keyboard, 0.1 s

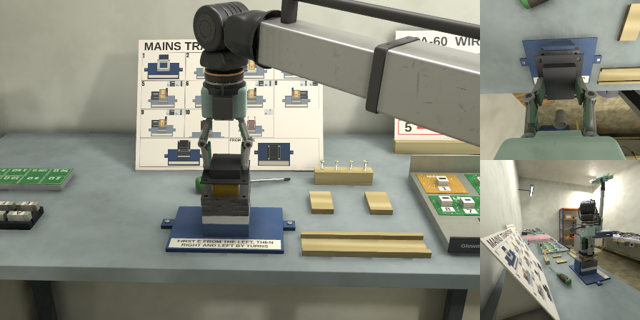R -30 371 820, -1 100 -1, 100 1 -6, 51. Base. Camera 505, -1 41 91, 100 2 0

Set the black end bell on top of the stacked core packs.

> f3 w1 x10
